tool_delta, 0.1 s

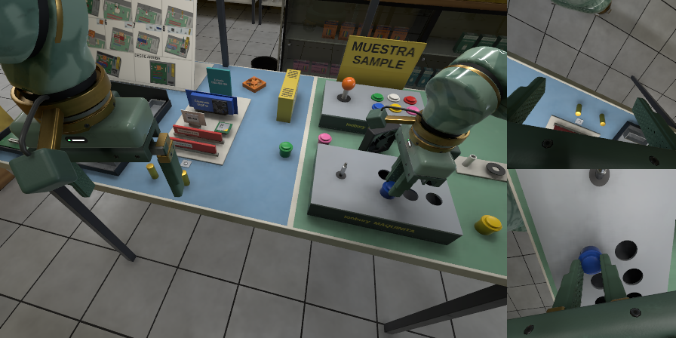R 271 382 275, 0 100 1, 18 -1 98, 23. L -159 261 185, 0 100 0, -100 0 0, 110. Base. Camera 463, 0 77 63, 100 0 0

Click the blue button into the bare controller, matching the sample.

R500500513500500500490 L500500500 B500500500
